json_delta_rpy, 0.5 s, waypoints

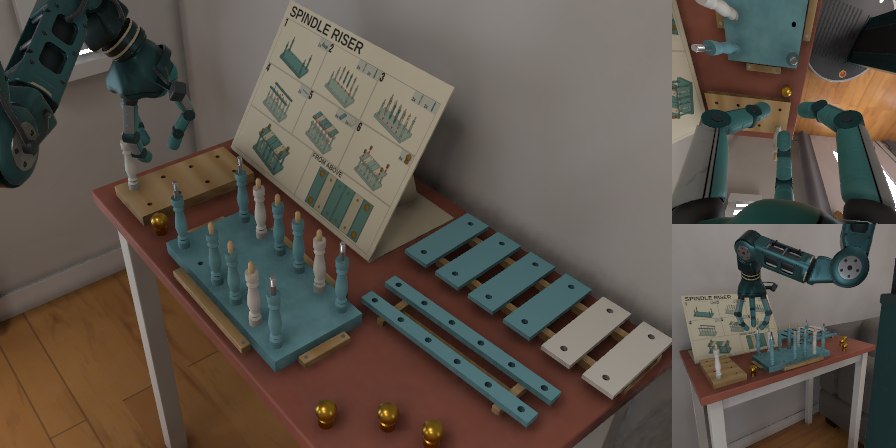R 325 225 179, 1 -1 -100, -97 24 -1, 38, tips 0 -27 152, 24 14 153, -24 14 153. Base. Camera 114 -722 763, 38 69 -62, 88 -48 1

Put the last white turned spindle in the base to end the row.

{"arm": {"position": {"x": -18.0, "y": 129.3, "z": -31.2}, "rotation": {"roll": 0.8, "pitch": 0.4, "yaw": 13.2}, "thumb": {"thumb_x": 0.0, "thumb_y": 0.2, "thumb_z": 0.0}, "index": {"index_x": -0.4, "index_y": -0.6, "index_z": 0.0}, "middle": {"middle_x": 0.6, "middle_y": -0.8, "middle_z": -0.1}}}
